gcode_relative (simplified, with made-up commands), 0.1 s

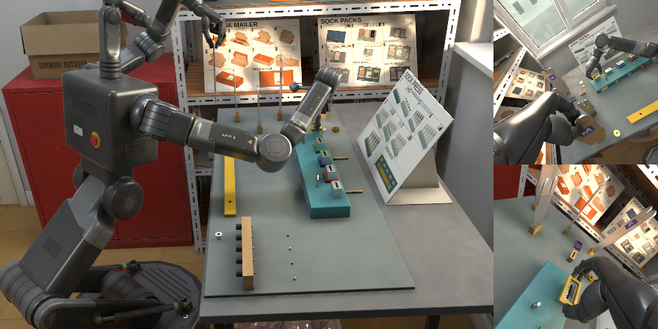R 585 -378 101, 1 1 -100, 70 72 1, 50, tips 15 13 125, 24 78 125, 6 78 126, -10 43 56, -22 42 51. L 451 -35 348, -11 -7 -99, -72 69 3, 0, tips 15 -39 124, 23 -54 125, 7 -53 125, -10 -40 58, -21 -39 54. Base. Camera -684 -1297 807, 62 62 -48, 69 -72 -4

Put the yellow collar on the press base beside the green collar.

T1 G91 G1 X-0.7 Y-0.2 Z-2.1 A0.0 B0.0 C0.0 S35.3
T2 G91 G1 X0.0 Y0.0 Z0.0 A0.0 B0.0 C0.0 S0.4
